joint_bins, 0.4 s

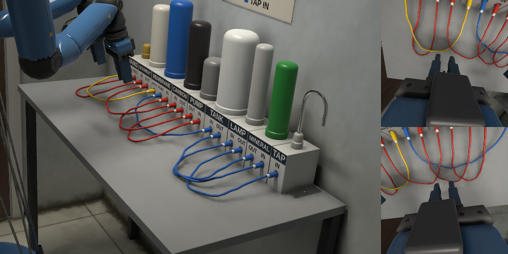R joints -35 7 105 -9 -99 32, 457 7 157, 27 0 -96, 0 -100 0, 22. L joints -3 -3 117 -1 -99 3, 458 202 157, 26 1 -96, 0 -100 -1, 22. Torso joints 737. Base. Camera -262 -1460 684, 51 77 -38, 85 -52 9

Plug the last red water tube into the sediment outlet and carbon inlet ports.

126 126 132 127 126 129 61 128 125 133 128 127 128 58 128 128 128 128
